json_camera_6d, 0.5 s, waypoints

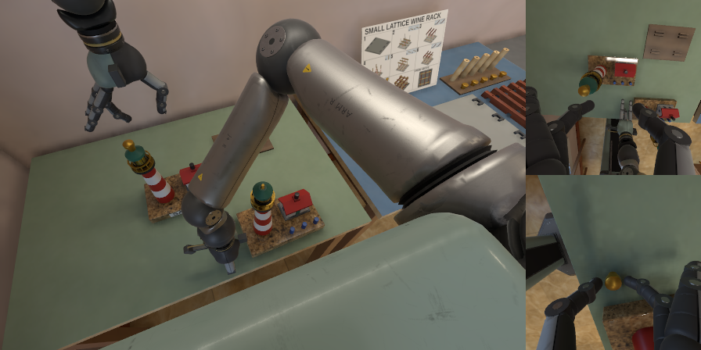R -97 227 689, -1 51 86, -26 -83 49, 30, tips 0 -25 145, 23 100 132, 0 23 147, -23 98 133. L -260 -138 522, -1 54 84, 93 -30 20, 55, tips 0 37 145, 23 -102 129, 0 -36 147, -23 -103 129. Base. Head -21 57. Camera 1530, 0 -54 -84
{"right": {"position": [-0.097, 0.227, 0.689], "rotation": [-0.965, 0.220, -0.143, -0.262, -0.832, 0.489], "gripper": 0.030, "thumb": [0.000, -0.025, 0.145], "index": [0.023, 0.100, 0.132], "middle": [0.000, 0.023, 0.147], "ring": [-0.023, 0.098, 0.133]}, "left": {"position": [-0.260, -0.138, 0.522], "rotation": [-0.356, -0.789, 0.500, 0.934, -0.296, 0.198], "gripper": 0.055, "thumb": [0.000, 0.037, 0.145], "index": [0.023, -0.102, 0.129], "middle": [0.000, -0.036, 0.147], "ring": [-0.023, -0.103, 0.129]}, "base": [0.000, 0.000, 0.000], "head": [-0.365, 0.999]}

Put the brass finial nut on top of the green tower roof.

{"right": {"position": [-0.097, 0.227, 0.690], "rotation": [-0.967, 0.213, -0.143, -0.256, -0.830, 0.495], "gripper": 0.006, "thumb": [0.000, -0.018, 0.144], "index": [0.023, 0.102, 0.130], "middle": [0.000, 0.013, 0.145], "ring": [-0.023, 0.102, 0.129]}, "left": {"position": [-0.260, -0.138, 0.522], "rotation": [-0.356, -0.791, 0.498, 0.934, -0.296, 0.198], "gripper": 0.056, "thumb": [0.000, 0.038, 0.145], "index": [0.023, -0.102, 0.129], "middle": [0.000, -0.036, 0.147], "ring": [-0.023, -0.102, 0.130]}, "base": [-0.001, 0.000, -0.001], "head": [-0.364, 0.999]}
